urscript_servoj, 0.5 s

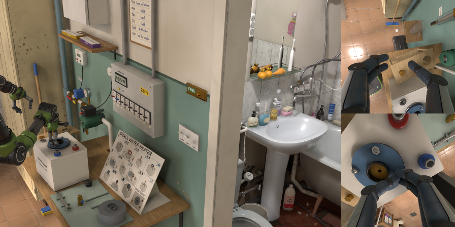R joints -32 12 94 11 -68 163, 514 69 237, -1 0 -100, -68 -74 0, 0, tips 0 -4 142, 12 2 144, -12 6 145. L joints 33 6 111 37 -75 121, 550 439 322, 31 14 -94, 87 -44 22, 42, tips 0 30 146, 12 -28 146, -12 -29 147. Torso joints 841. Base. Camera -407 -1610 1207, 68 62 -40, 67 -74 1
servoj([-0.5509, 0.2024, 1.6467, 0.1948, -1.1795, 2.8526]) # right
rq_move(255) # right
set_thumb([0.000, -0.004, 0.142]) # right
set_index([0.012, 0.002, 0.144]) # right
set_middle([-0.012, 0.006, 0.145]) # right
servoj([0.5729, 0.1075, 1.9361, 0.6419, -1.3143, 2.1057]) # left
rq_move(171) # left
set_thumb([0.000, 0.030, 0.146]) # left
set_index([0.012, -0.028, 0.146]) # left
set_middle([-0.012, -0.029, 0.147]) # left
set_torso([0.841])
set_base([0.000, 0.000, 0.0000])

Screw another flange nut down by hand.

servoj([-0.5559, 0.2006, 1.6546, 0.1868, -1.1833, 2.8528]) # right
rq_move(226) # right
set_thumb([0.000, -0.016, 0.145]) # right
set_index([0.012, 0.014, 0.146]) # right
set_middle([-0.012, 0.015, 0.146]) # right
servoj([0.5729, 0.1082, 1.9348, 0.6420, -1.3140, 2.1055]) # left
rq_move(170) # left
set_thumb([0.000, 0.030, 0.145]) # left
set_index([0.012, -0.029, 0.146]) # left
